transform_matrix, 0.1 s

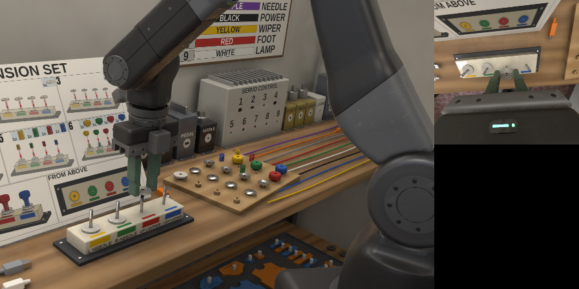R 397 300 87, 0 0 -100, 53 -85 0, 29. Base. Camera -448 431 492, 90 -28 -34, -25 -96 11
matrix: 0.847 0.531 -0.004 0.397 0.531 -0.847 -0.004 0.300 -0.006 0.001 -1.000 0.087; gripper: 0.029
base: 0.000 0.000 0.000

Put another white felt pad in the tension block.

matrix: 0.847 0.531 -0.004 0.396 0.531 -0.847 -0.004 0.300 -0.006 0.001 -1.000 0.084; gripper: 0.016
